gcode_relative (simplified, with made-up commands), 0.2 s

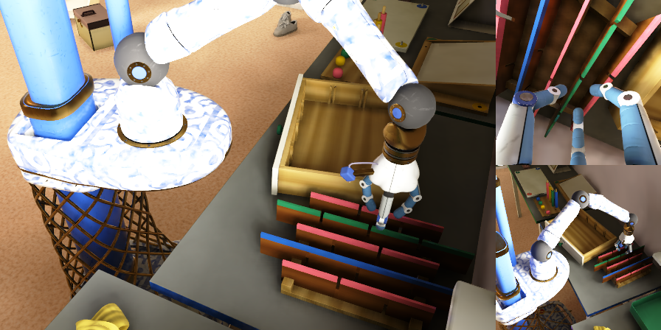R 589 -110 112, 0 0 -100, 14 99 0, 41, tips 0 -29 146, 25 14 146, -25 14 146. Base. Camera 492 -811 791, -19 74 -65, 97 25 0

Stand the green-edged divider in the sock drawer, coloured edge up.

G91 G1 X0.7 Y0.2 Z-2.9 A0.0 B0.0 C0.0 S33.8
M100 (thumb) 0.0 4.1 0.0
M100 (index) -4.3 -2.1 -0.1
M100 (middle) 4.3 -2.1 -0.1
